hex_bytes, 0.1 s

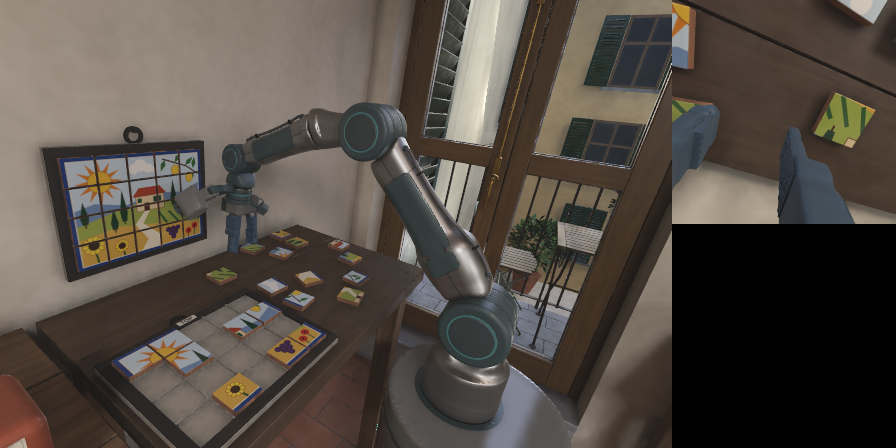R -242 416 862, -8 100 -4, -47 -7 -88, 61. Base. Camera 1332, 4 35 94, 99 -10 0

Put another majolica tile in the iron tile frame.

7C371480B7FD8027BE53C800800800
